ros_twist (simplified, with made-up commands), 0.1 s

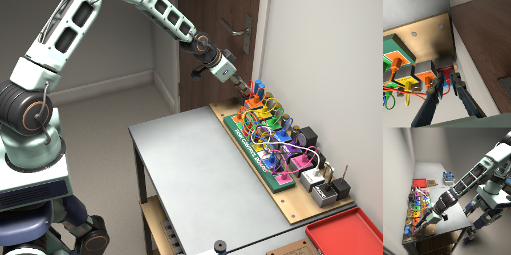R 695 211 77, 63 5 -77, -8 100 0, 20. Base. Camera 159 -909 1009, 22 71 -67, 95 -30 0

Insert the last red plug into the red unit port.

twist: {linear: {x: -0.031, y: 0.000, z: 0.049}, angular: {x: 0.00, y: 0.00, z: 0.00}}
gripper: {position: 0.026}
cmd_vel: {linear: {x: 0.000, y: 0.000}, angular: {z: 0.00}}
